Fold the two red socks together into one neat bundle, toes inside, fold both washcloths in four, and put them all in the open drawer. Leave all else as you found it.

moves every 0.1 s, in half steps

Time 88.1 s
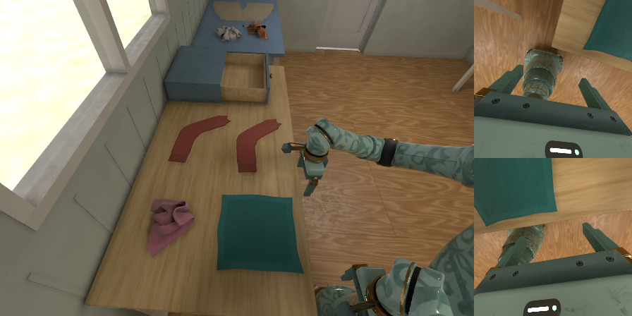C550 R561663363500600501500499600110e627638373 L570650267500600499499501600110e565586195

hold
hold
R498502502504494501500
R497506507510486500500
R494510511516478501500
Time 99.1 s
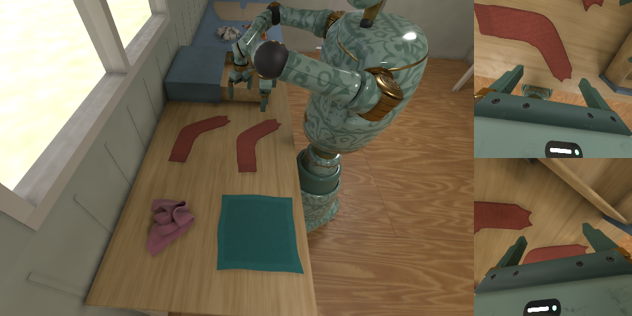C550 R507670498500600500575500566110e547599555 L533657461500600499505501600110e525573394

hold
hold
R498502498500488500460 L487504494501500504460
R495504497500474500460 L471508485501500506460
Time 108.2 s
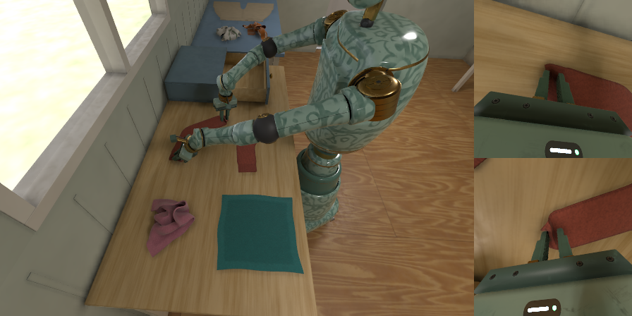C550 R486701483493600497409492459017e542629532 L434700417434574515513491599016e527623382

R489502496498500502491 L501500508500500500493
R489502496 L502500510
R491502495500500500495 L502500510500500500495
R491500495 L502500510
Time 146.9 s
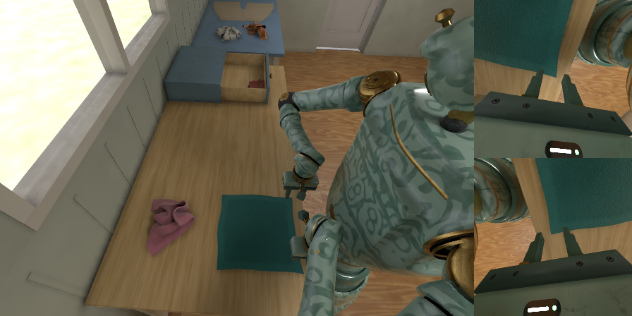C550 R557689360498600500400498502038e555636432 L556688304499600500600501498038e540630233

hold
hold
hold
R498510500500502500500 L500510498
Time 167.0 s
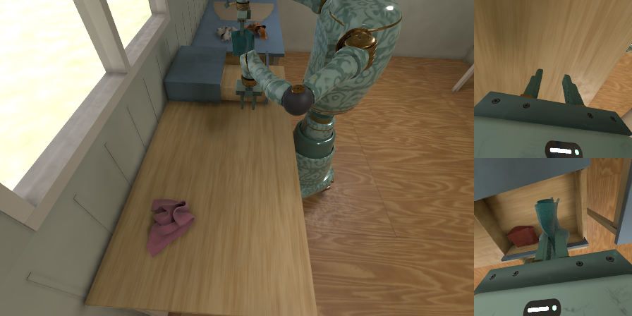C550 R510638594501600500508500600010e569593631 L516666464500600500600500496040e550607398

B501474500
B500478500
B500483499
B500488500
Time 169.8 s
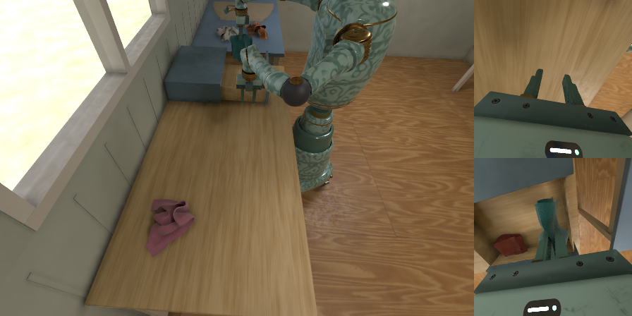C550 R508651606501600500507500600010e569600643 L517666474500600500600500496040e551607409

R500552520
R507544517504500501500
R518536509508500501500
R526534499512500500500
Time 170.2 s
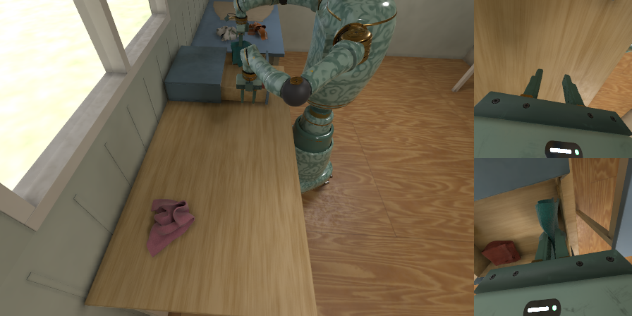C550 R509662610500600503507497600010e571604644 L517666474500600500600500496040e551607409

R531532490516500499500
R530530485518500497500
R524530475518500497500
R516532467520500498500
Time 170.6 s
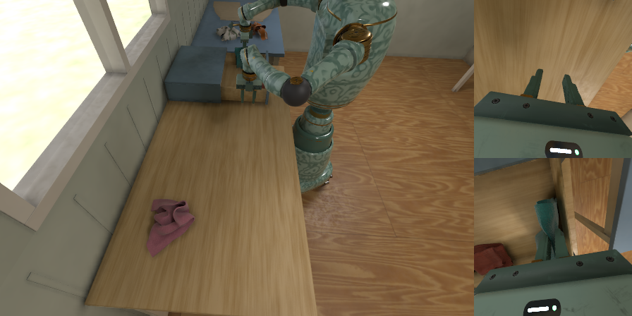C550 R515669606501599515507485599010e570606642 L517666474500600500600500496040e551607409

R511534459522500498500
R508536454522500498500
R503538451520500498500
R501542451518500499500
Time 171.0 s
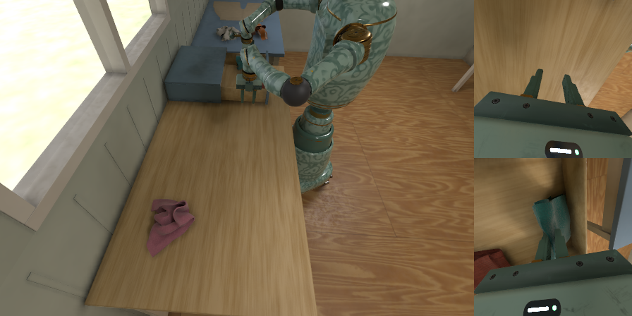C550 R517677597502595531507469595009e561610633 L517666474500600500600500496040e551607409

R499544451518500499500
R499542451518498499500
R498540452516498499500
R496536454514500500500
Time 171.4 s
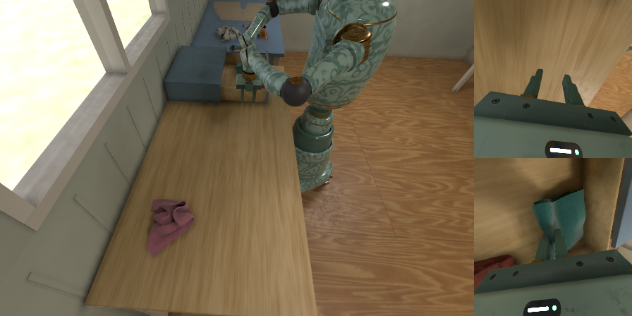C550 R517686586503590543506457590009e552615620 L517666474500600500600500496040e551607410

R498526464512500500500
R500516478508500501500
R500508490
hold
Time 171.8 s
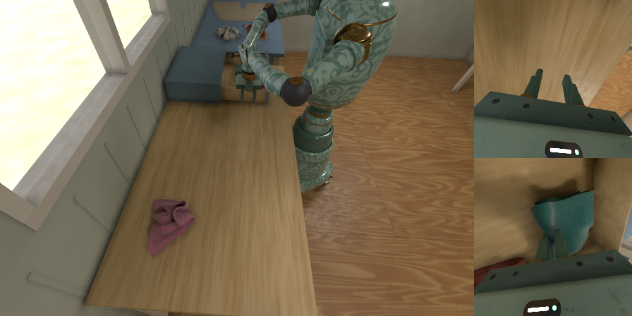C550 R516690581503588548506452587009e549617612 L517666474500600500600500496040e551607410

hold
hold
hold
R500498500500500500523
R500498498
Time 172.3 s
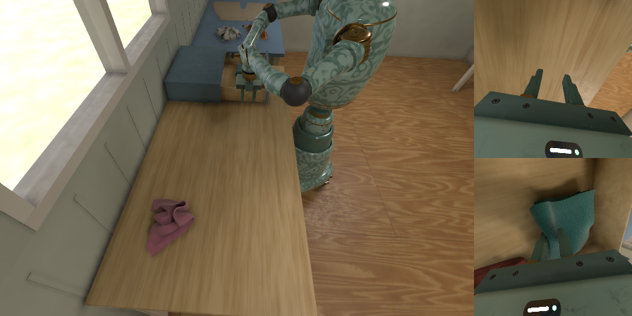C550 R516690581503588548506452588032e549617612 L517666474500600500600500496040e551607409

R501494496
R501492492
R499490482
R497488474
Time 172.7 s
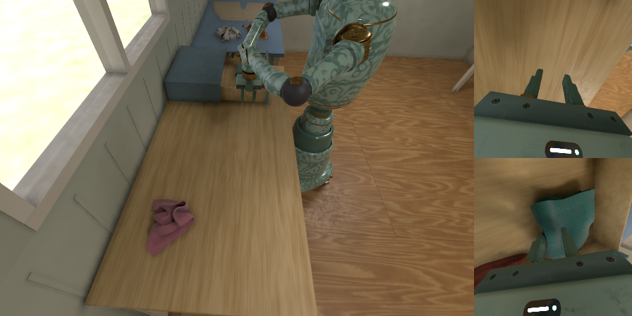C550 R516689578503588548506452588032e548616611 L517666474500600500600500496040e551607409

R498484468
R498476464
R497460472494500499500
R499446482486500500500
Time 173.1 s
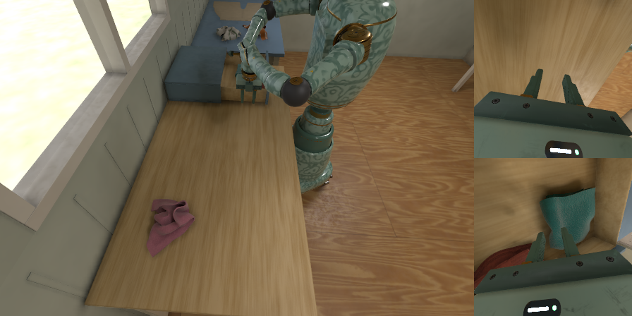C550 R515683572503588546506453588032e545612607 L517666474500600500600500496040e551607409

R501436494472500501500e518476554
R500434502458500501500
R501436508452502502500
R499440508452502504500
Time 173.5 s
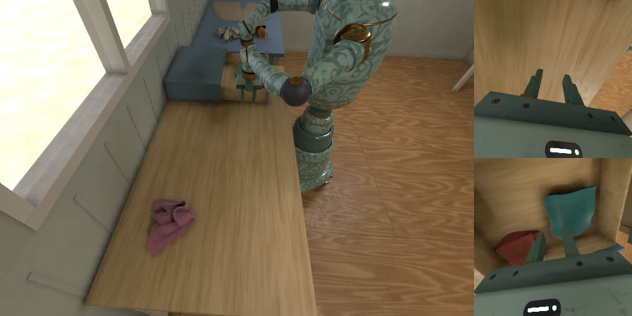C550 R516668572501599516507484598032e551608621 L517666474500600500600500496040e551607409

R499454506462500505500
R501470504476500502500
R500486502488500500500
R500496500
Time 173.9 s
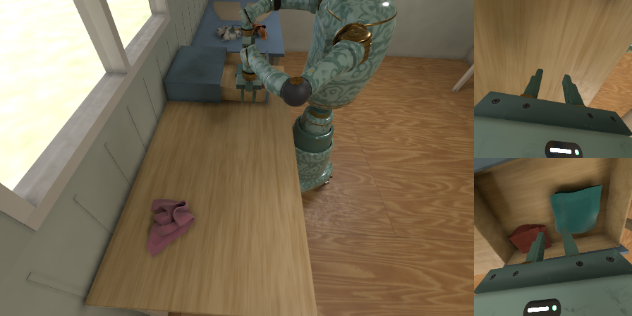C550 R516662572500600500507500600032e558608630 L517666474500600500600500496040e551607409

hold
hold
R495500495502492500500 L492500501498506502496
R490500490502482502500 L484502501495512505500
R480500481503468506500 L470504501492522510500
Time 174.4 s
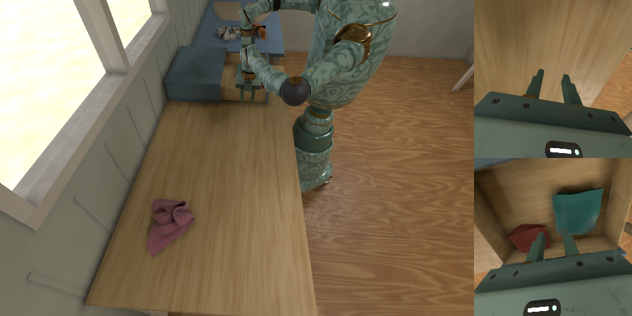C550 R514662571500600501500499600032e557608629 L515666474498600498600502491036e550608410

R473500472503456508500 L460504503490530512500
R470500467505450507500 L454504502488536514500
R467500465505448507500 L450504503489538516500
R467500465503446508500 L448504505489538516500
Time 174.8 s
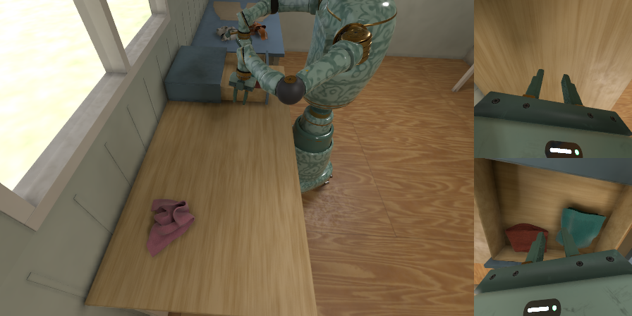C550 R508662564494600503466495594032e552610622 L505667474487599492594509466036e547610415

R467500465504446509500 L450504505487538517500
R467500463506446509500 L450502505487538517500
R467498463506446509500e485522462 L448502505489538516500
R467498463506446509500 L448504505489540516500
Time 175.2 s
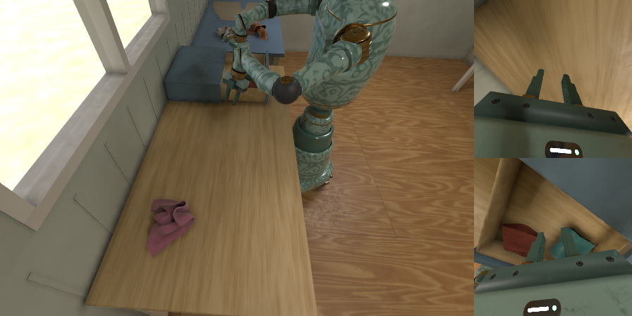C550 R502662558488599503435489575032e549614614 L496668475475596488581514443036e545612419

R467500465508446509500 L448504507487538517500
R467500465510446508500 L450502507487538517500
R467500465511446506500 L450502507489538516500
R467500465512446508500 L448502507489538516500
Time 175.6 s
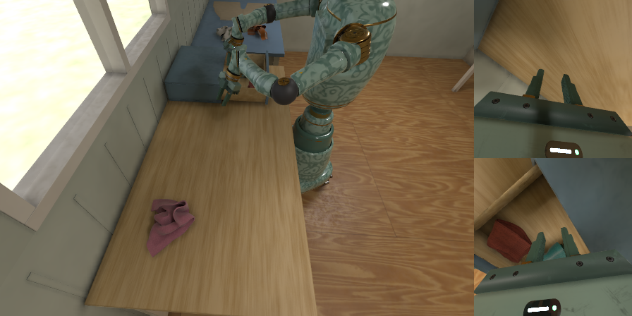C550 R494662549481598503409481538032e546616605 L483669476460591489556515419036e545615421

R465498466514446508500 L448502507489540516500
R466498467514448508500 L451502509489540516500
R467498465514448510500 L451502509489538518500
R469500465514448510500 L451502509489538518500
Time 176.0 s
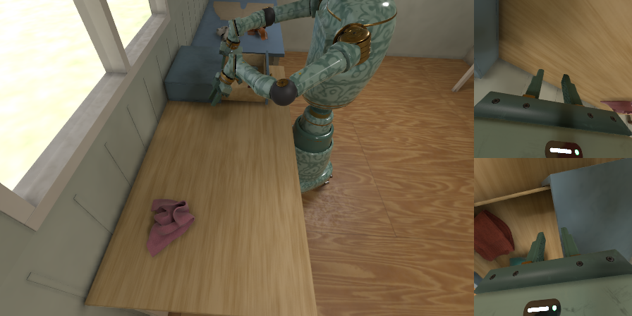C550 R487662541474596504404474498032e544617596 L472670478447585494529512405036e544617423

R467500465516448507500 L451502511489538516500
R467498465514448508500 L453502510489538516500
R470498467512452508500 L457502508488534514500
R479498475509464506500 L468502506492526512500
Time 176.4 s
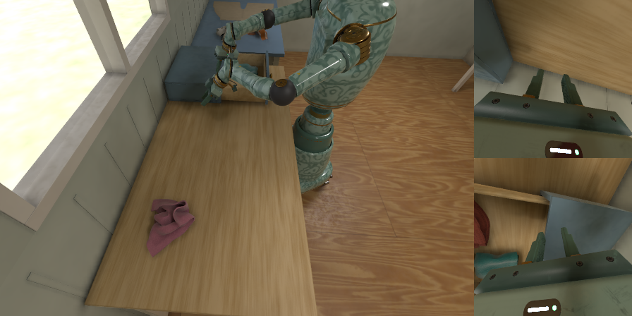C550 R480662534467595503413471460032e542617588 L462670479438578502501504400036e544618424

R487498484507478505500 L481500505495518509500
R493500493502488502500 L490500502
hold
hold
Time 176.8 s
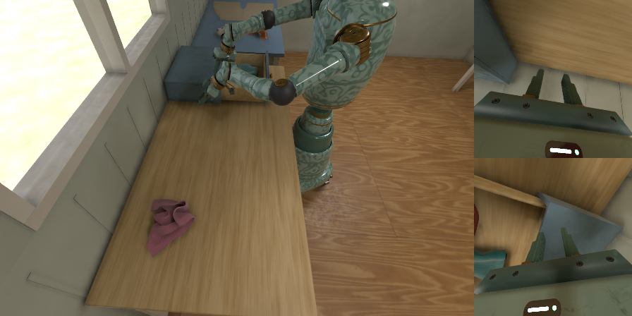C550 R478662532466594502419472449032e542617586 L459670480435576506493501400036e544618424

hold
hold
B500502500
B500506500
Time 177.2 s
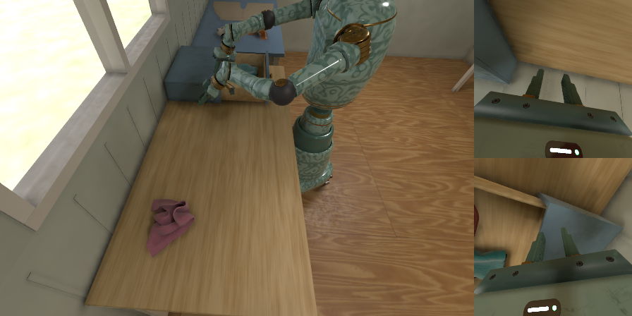C550 R478662532466594502419471449032e542617586 L459670480435576506493502400036e544618424

B500511500
B500516500
B501520500
B501524500
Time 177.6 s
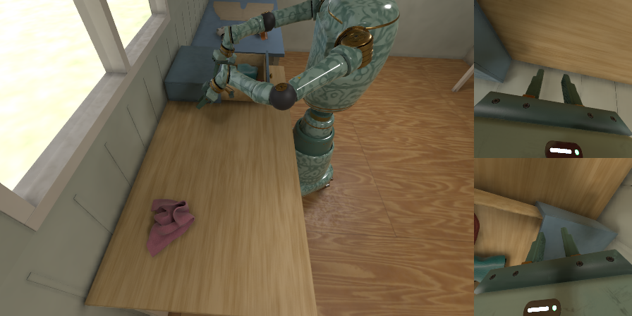C550 R477662524466594502419471450032e542617580 L458670472435576506493502400036e543618418

B501528500
B501532499
R502498498 B501536499
B501540500
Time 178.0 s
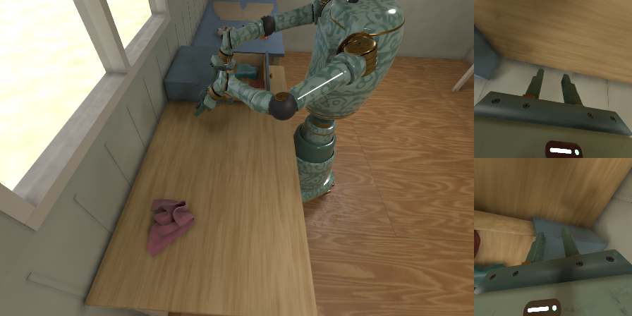C550 R476662510466594502419471450032e540617566 L457670458435576506493502400036e542618404

B501543500
B501547500
B501550500
B501552499
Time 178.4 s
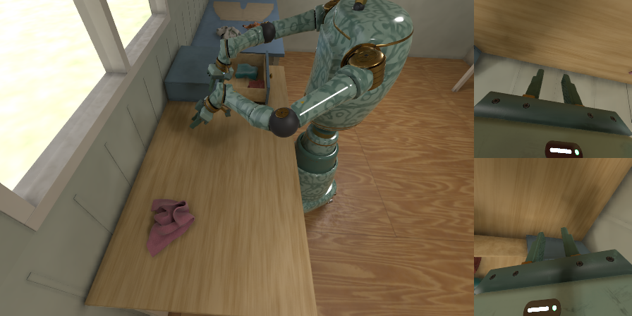C550 R474662489466594502419471450032e539617546 L455670437435576506493502400036e540618384

B501554499
B501557500
B502559500
B502561499
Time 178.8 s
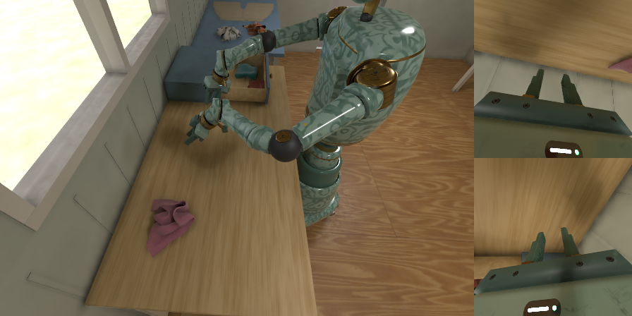C550 R472662464466594502418471450032e537617522 L452670413435576506493502400036e538618360

B502562499
B501563500
B501563500
B502564500
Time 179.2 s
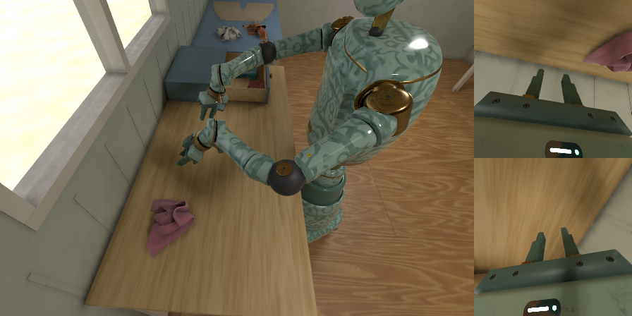C550 R469662437466594502418471450032e534617495 L450670386435576506493502400036e535618333

B502564500
B502564499
B501563499
B501562500
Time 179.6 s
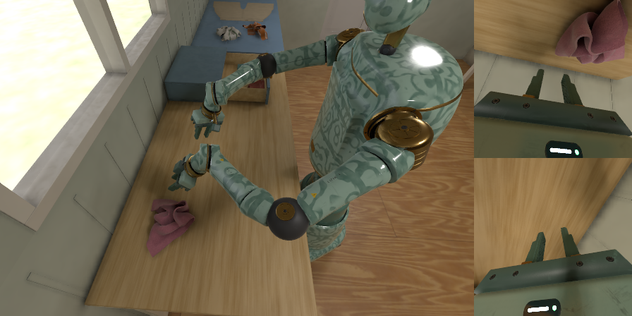C550 R467662410466594502418471450032e532617467 L447670358435576506493502400036e532618305

B501561500
B502559499
B502558499
B501556500
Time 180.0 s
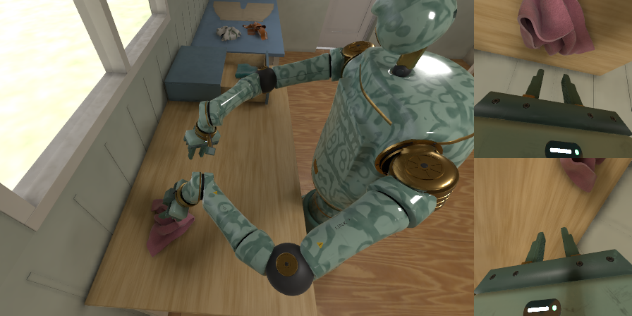C550 R464662385466594502418471450032e529617442 L445670333435576506492502400036e529618280

B501553500
B501550500
B501547500
B501544499
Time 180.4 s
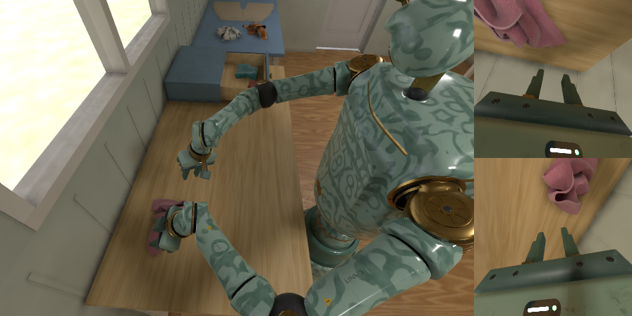C550 R462662363466594502418471450032e527617420 L443670312435576506492502400036e528618258

B501540499
B501537500
B501533500
B501529500
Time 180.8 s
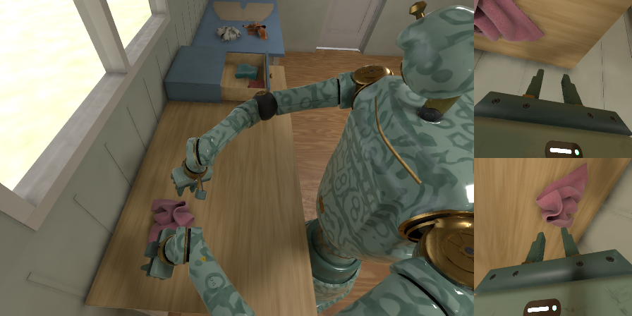C550 R461662350466594502418471450032e526617404 L441670298435576506492502400036e526618242

B501525500
B501521500
B500516500
B500512500
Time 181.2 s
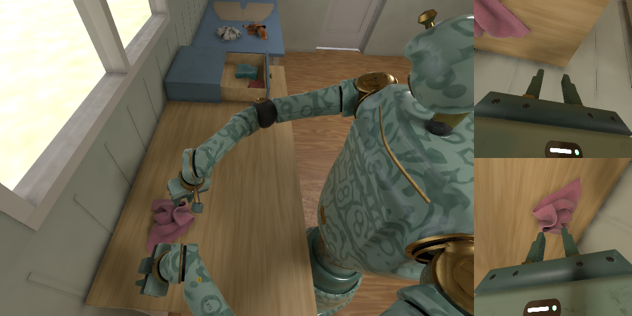C550 R460662340466594502418471450032e525617394 L440671288435576506492502400036e525618232

B500507500
hold
hold
hold
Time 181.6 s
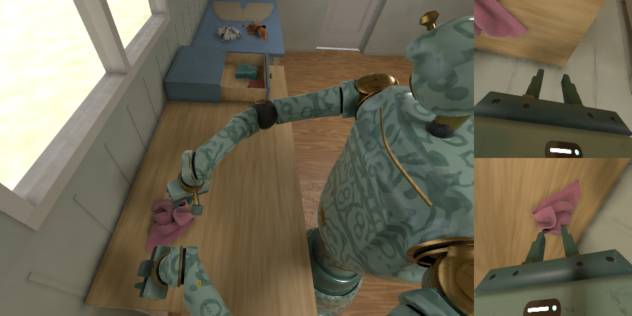C550 R460662339466594502418471450032e525617393 L440670287435576506492502400036e525618231

hold
hold
R498510498502496500500
R491524497504492499500
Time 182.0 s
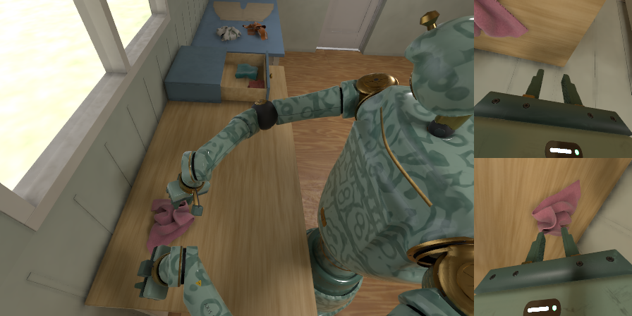C550 R459664339466594503419472448032e525617392 L440670287435576506492502400036e525618231

R487542494506486497500
R481556493506480497500
R479562494506480499500
R481562497506484499500
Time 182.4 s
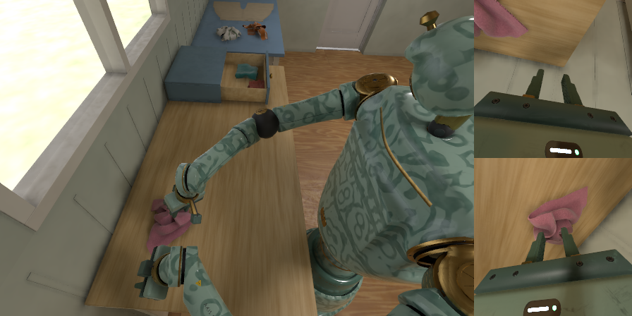C550 R456674337468595502425476438032e526621386 L440670287435576506492502400036e525618231

R483554497504490499500
R486546499
R488532500
R492520501
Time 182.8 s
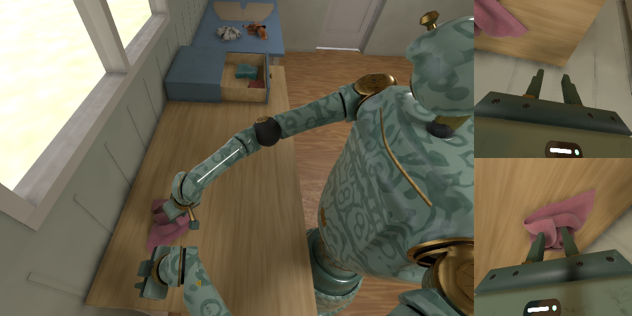C550 R452685337468595503428478435032e527623379 L440670287435576506492502400036e525618231

hold
hold
hold
hold
R496506503
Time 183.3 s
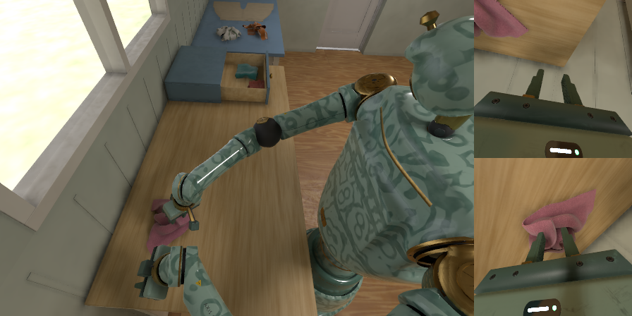C550 R452685337468595503428477435032e527623379 L440670287435576506492502400036e525618231

R494512503498498500500
R492518503
R492524503
R492526499500500502500
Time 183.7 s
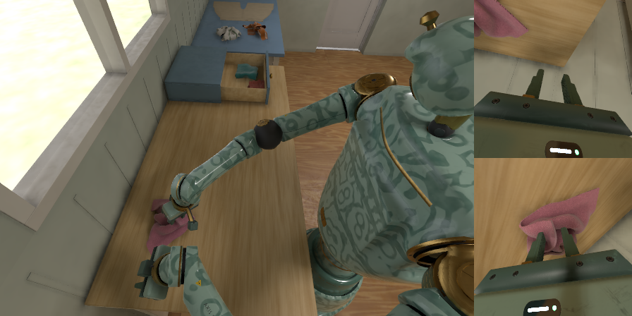C550 R450689338468595502428477434032e528624376 L440670287435576506492502400036e525618231

R490526500
R492522499
R496514501500500500489
R498506502
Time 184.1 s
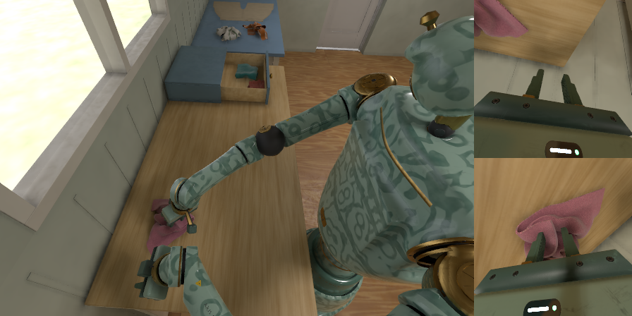C550 R449694338467594502429477434022e529624370 L440670287435576506492502400036e525618231

R503502504500500500490
R505500503500500500490
R505500503500500500494
R503498504500500500494
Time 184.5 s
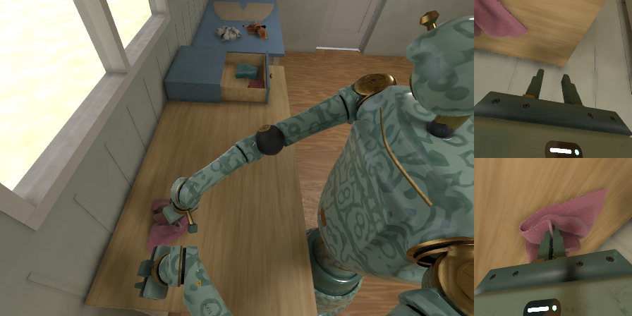C550 R449694339467594502429477434004e529624372 L440670287435576506492502400036e525618231

R503500504
hold
hold
hold
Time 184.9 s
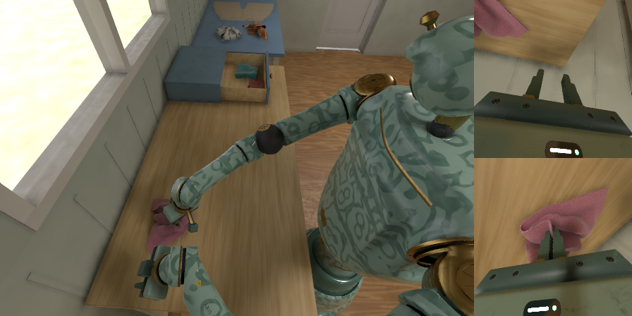C550 R450694339467594502429477434004e529625373 L440670287435576506492502400036e525618231

R502498500500500500505
hold
R500500502500500500495
hold
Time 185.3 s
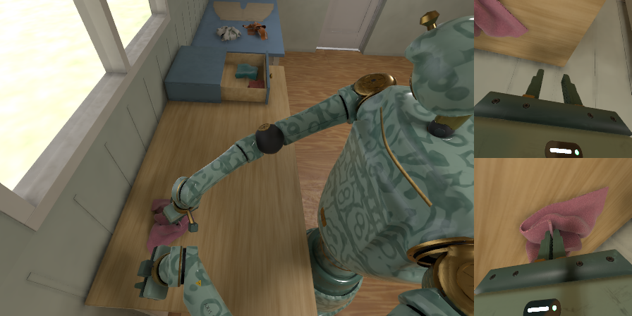C550 R450694339467594502428477434003e528625373 L440670287435576506492502400036e525618231

hold
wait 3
R502492502498506500500 L501502506
R507482503494514499500 L500506512
R509468506491524495500 L500512522
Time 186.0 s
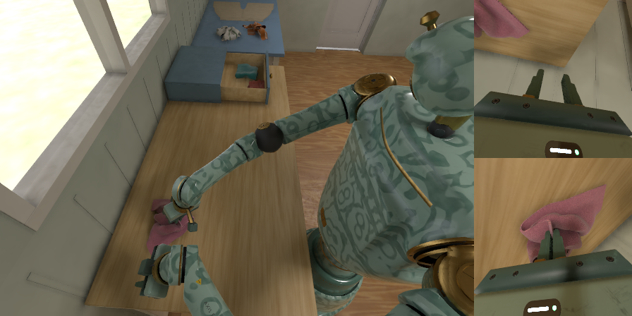C550 R450693339467595502425475438003e528625376 L440671289435576506492502400036e524618232

R512456508487530494500 L499518529
R514452512485536495500 L498520535
R517456517485540495500 L498520535500498500518
R516466522486542492500e499492539 L498520537500498498500
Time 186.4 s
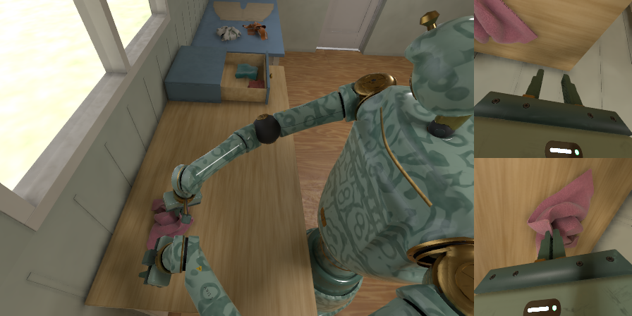C550 R453683342471596499412473462003e527625385 L439675296435576506493502400047e522621238

R515476528486542492500e498492537 L498522537499496496500
R516484532486542492500 L498522537501496496500
R518490533486542490500 L498522537501494496500
R518492533486542490500 L500522536499494496500
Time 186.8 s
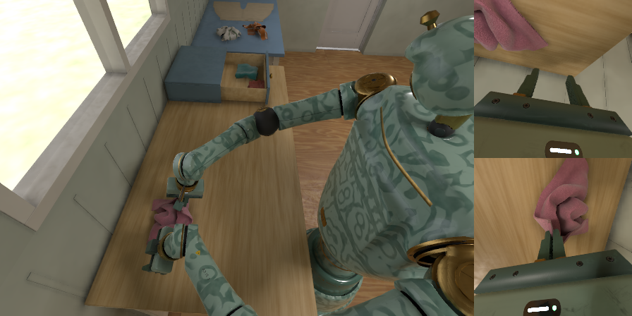C550 R456679347475597498404475490003e527624393 L439680302437578504495502400054e520623247

R516490534484542493500 L500522536499494496500
R516492536486542492500 L498522537499494496500
R516492534486542490500 L498520537499496496500
R516492532486542490500 L500520535501496496500
